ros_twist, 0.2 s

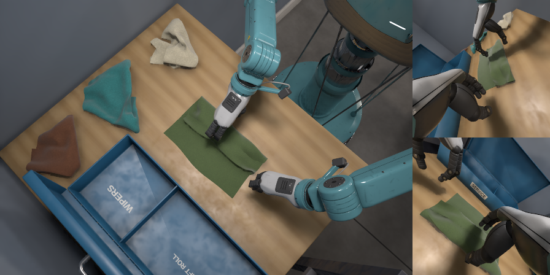R 562 -100 908, -2 0 -100, 100 0 -2, 70, tips 15 5 125, 21 89 126, 4 89 125. L 612 93 918, 0 1 -100, -43 90 1, 30, tips 15 -25 124, 21 -69 126, 4 -70 125. Base. Camera 821 64 1773, -21 -20 -96, -70 72 1

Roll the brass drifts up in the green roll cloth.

right_twist: {linear: {x: -0.006, y: 0.004, z: -0.036}, angular: {x: 0.00, y: 0.00, z: 0.00}}
right_gripper: {position: 0.071}
right_thumb: {thumb_x: 0.000, thumb_y: 0.000, thumb_z: 0.000}
right_index: {index_x: 0.000, index_y: 0.000, index_z: 0.000}
right_middle: {middle_x: 0.000, middle_y: 0.000, middle_z: 0.000}
left_twist: {linear: {x: 0.000, y: 0.000, z: 0.000}, angular: {x: -0.01, y: 0.00, z: -0.04}}
left_gripper: {position: 0.030}
left_thumb: {thumb_x: 0.000, thumb_y: 0.000, thumb_z: 0.000}
left_index: {index_x: 0.000, index_y: 0.000, index_z: 0.000}
left_middle: {middle_x: 0.000, middle_y: 0.000, middle_z: 0.000}
cmd_vel: {linear: {x: 0.000, y: 0.000}, angular: {z: 0.00}}
